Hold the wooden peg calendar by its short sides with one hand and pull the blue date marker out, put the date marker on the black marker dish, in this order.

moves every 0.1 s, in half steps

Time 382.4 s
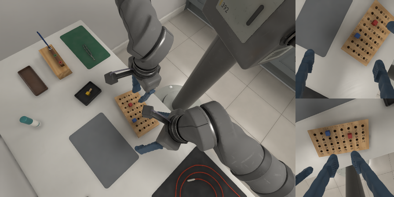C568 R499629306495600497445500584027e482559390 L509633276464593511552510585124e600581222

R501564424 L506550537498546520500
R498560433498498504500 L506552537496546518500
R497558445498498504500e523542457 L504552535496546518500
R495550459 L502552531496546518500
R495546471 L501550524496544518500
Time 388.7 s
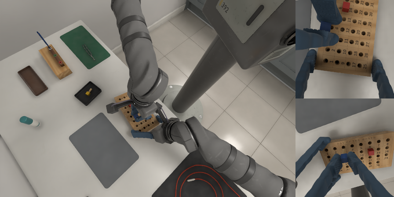C568 R497644293491599494445500583012e488570378 L508661286458587526581523554116e606596226

R435470538489506521500
R409470549487508527500
R386478557484510532500e461484588
R374486561482510536500e462494594 L498498498
R367498564481512538500 L500486496
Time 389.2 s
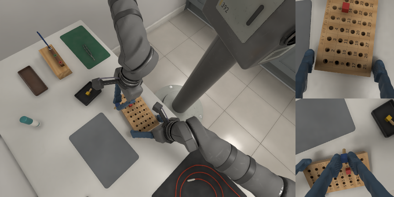C568 R477640303471594485450498587012e481566392 L508661287457586526581524554124e606596226

R363506564481512540500 L503468494
R364516562481512540500e478498584 L507442489
R366524560479512540500e483492574 L512422483
R370536559479512540500e489484559 L518412472
R378548556479510538500e492496547 L525414463
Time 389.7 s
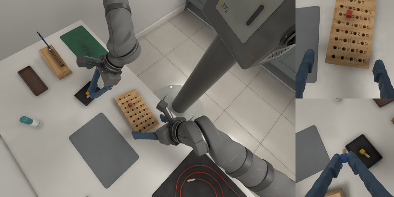C568 R450644315445580476458498591012e477566408 L510648283457586526580524554124e609590224

R395560548482510534500e497500522 L527430461
R419566537484508530500e505468476 L524446465
R445564524489506523500e514440433 L517468476
R466556514492504517500e523430408 L510484485
R478536511e521448426
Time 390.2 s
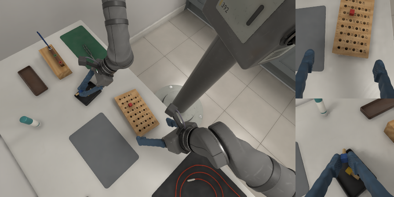C568 R437657320431567472462500593012e478559403 L514640278457586526581524554124e616582222

Re513470455
hold
R500502500500502500500
hold
hold
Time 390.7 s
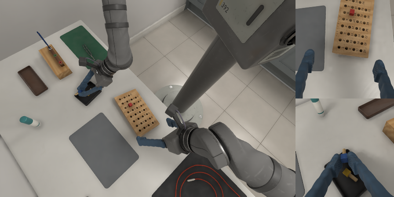C568 R436658321430566473463500593012e480555398 L514640277457586526581524554124e616582222

R500512500e503502488
R500524500e507504479
R500530500e507504475
R500528500e507504475
R500520500e506502481
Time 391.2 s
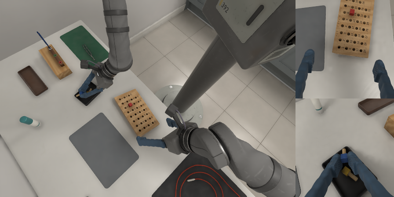C568 R436662321430566473464500593012e481556394 L514640277457586526581524554124e616582222

Re504502486
R500506500
hold
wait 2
R500500500500500500510
R500500500500500500507
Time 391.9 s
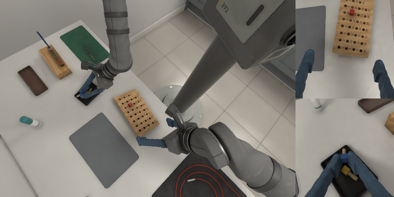C568 R436663321430566473464500593012e481556393 L514640277457586526581524554124e616582222

hold
hold
R500498500
R502484500e497496512
R502468500e493488523
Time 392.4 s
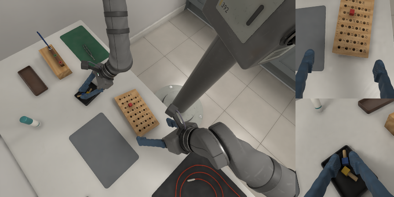C568 R436662321430566473464500593019e481556393 L514640277457586526581524554124e616582222

R510442503e494466530
R517424506500500500540e499444528
R527414511500500500540e503428525
R533414512500500500540
R535426514500500500540
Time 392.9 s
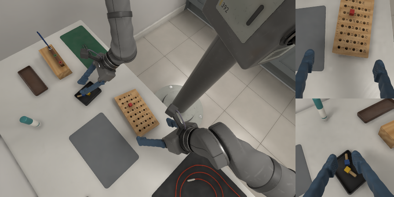C568 R440647323430566472463500593043e481546398 L514640277457586526581524554124e616582222

R531440512500500500540
R523462509500500500540
R512480503500500500540
R506492503500500500540
R500498500500500500535
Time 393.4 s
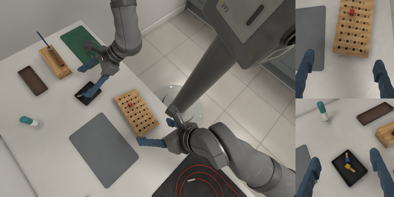C568 R444641324430566472463500593110e482539400 L514640277457586526581524554124e616582222

hold
R500500500
hold
hold
hold
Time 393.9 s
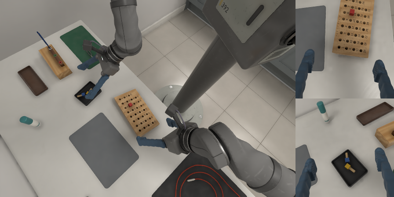C568 R444641324430566472463500593123e482539401 L514640277457586526581524554124e616582222

hold
hold
hold
hold
hold
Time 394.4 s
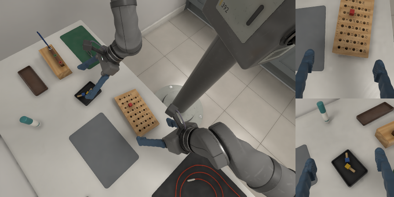C568 R444641324430566472463500593123e482539401 L514640277457586526581524554124e616582222

done
